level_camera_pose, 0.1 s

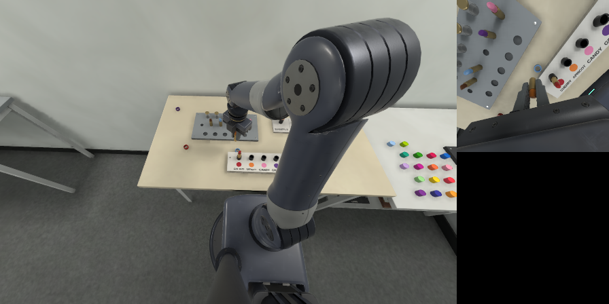R 34 547 398, 0 100 0, 75 0 -67, 14. Base. Camera 664, 0 87 50, 100 0 0
R508637350500600500575500433014 B500500500

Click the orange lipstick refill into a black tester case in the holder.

R519637340500600500558500419000
